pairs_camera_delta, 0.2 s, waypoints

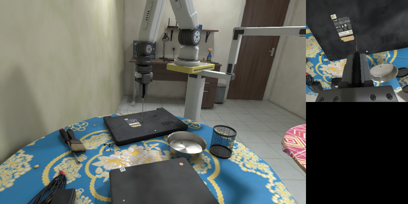R -44 -41 770, -4 94 34, 93 -9 36, 11. Camera 401, 4 -94 -34

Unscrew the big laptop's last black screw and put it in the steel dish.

position x=-1 y=+0 z=-1 rotation rx=-1.1 ry=+23.5 rz=+8.6 grip=-11
